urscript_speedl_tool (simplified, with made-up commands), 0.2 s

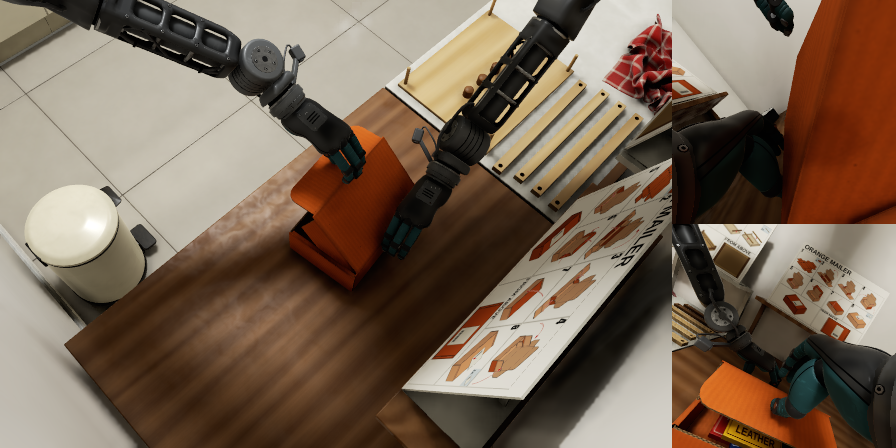R 62 884 543, 35 92 -18, 71 -38 -60, 34, tips 15 23 125, 21 71 126, 4 71 125, -13 72 121. L 168 1027 463, -24 90 -35, 50 43 75, 45, tips 15 -17 125, 21 -77 125, 4 -77 126, -12 -78 121. Base. Camera 1079, 5 90 43, 100 -5 0

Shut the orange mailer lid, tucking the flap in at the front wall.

right: speedl(in_tool([0.000, 0.000, 0.000, 0.00, 0.00, 0.00]), a=5)
right: rq_move(163)
right: set_thumb([0.000, 0.000, 0.000])
right: set_index([0.000, 0.000, 0.000])
right: set_middle([0.000, 0.000, 0.000])
right: set_ring([0.000, 0.000, 0.000])
left: speedl(in_tool([0.000, 0.000, 0.000, 0.00, 0.00, 0.00]), a=5)
left: rq_move(136)
left: set_thumb([0.000, 0.000, 0.000])
left: set_index([0.000, 0.000, 0.000])
left: set_middle([0.000, 0.000, 0.000])
left: set_ring([0.000, 0.000, 0.000])
set_base([0.000, 0.000, 0.00])
